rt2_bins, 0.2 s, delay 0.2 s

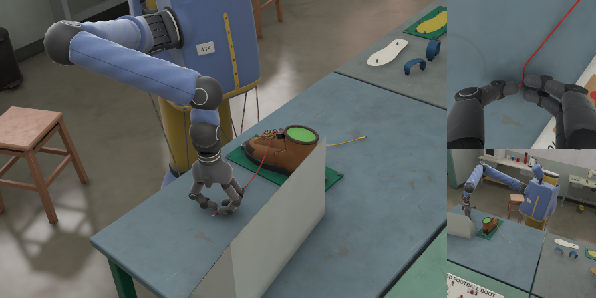R 825 -381 813, 0 5 -100, 69 72 3, 6, tips 0 -15 159, 15 14 160, -15 13 160. Base. Camera 1942 -880 1911, -73 35 -59, 49 87 -9

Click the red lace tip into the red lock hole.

0 128 128 127 128 128 128 245 128 128 128 128 128 128 128 128 128 128 128 128
